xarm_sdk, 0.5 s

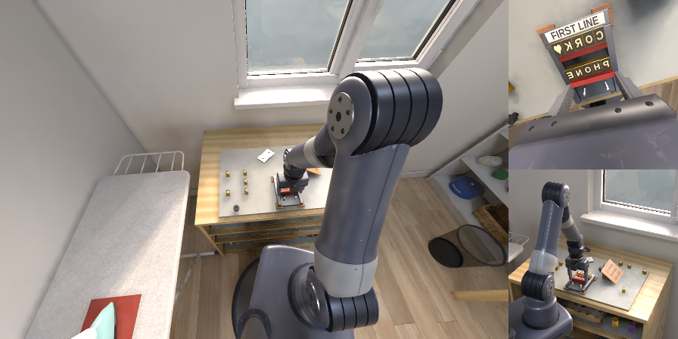R 392 121 60, 2 -6 -100, 35 -94 7, 79. Base. Head 15 55. Camera 11 173 724, 55 15 -82, 26 -97 0
arm.set_servo_cartesian([391.8, 120.7, 60.0, 176.2, 0.0, 20.3])
arm.set_gripper_position(613)
base.move(0.0, 0.0, 0.0)
head.move(14.9, 54.9)

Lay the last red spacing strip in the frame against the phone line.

arm.set_servo_cartesian([392.9, 121.5, 49.8, 179.7, 0.1, 20.3])
arm.set_gripper_position(538)
